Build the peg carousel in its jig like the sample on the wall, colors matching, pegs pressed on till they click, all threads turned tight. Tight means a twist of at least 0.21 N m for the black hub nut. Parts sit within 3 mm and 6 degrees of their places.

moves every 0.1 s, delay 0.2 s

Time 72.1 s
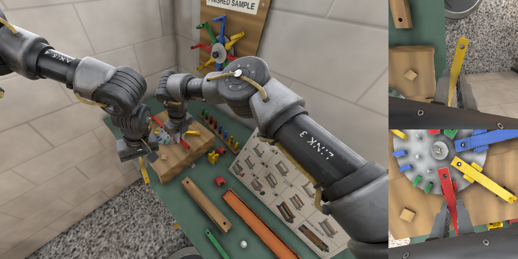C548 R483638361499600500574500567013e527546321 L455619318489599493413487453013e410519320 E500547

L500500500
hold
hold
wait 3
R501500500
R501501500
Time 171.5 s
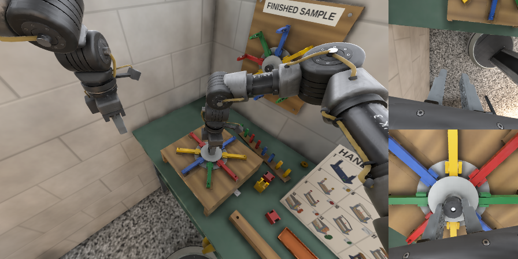C548 R517635346500600500508500400029e570541328 L446584329500600500552500414023e392500302 E500547

hold
hold
hold
R500498500
R500494500500501500500
R501488500
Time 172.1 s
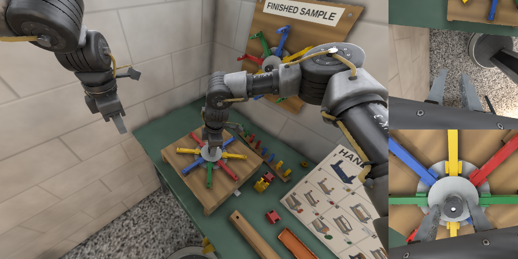C548 R517635346500600500508500400046e570541328 L446584329500600500552500414023e392500302 E500547

R503483500
R507482502
R517489504
R529496508499500499478
R543500511499500498500
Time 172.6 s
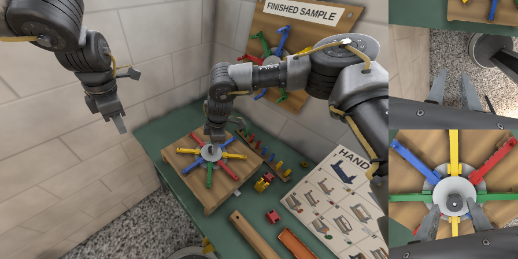C548 R520628347500600501507501400046e572537328 L446584329500600500552500414023e393500302 E500547

R553501514500500496500
R559503514501499494500e529495493
R560508512501497493500e525496493
R562516509501494493500
R562525507501492494500
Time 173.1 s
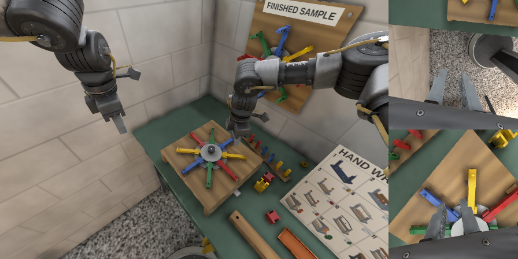C548 R549630354508600501509500400024e590535324 L446584329500600500552500414023e392500302 E500547

R562532507501490496500
R556529511501486499500
R543519520500478500500
R528509524500477500500
R516505517501485499500
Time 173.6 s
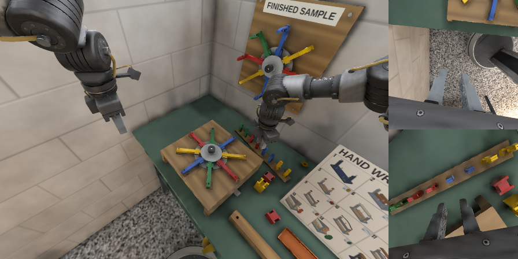C548 R578643360513599504534500406024e605542319 L446584329500600500552500414023e392500302 E500547

R510504508501494499500e506509498
Re505506498
R502501500
hold
hold
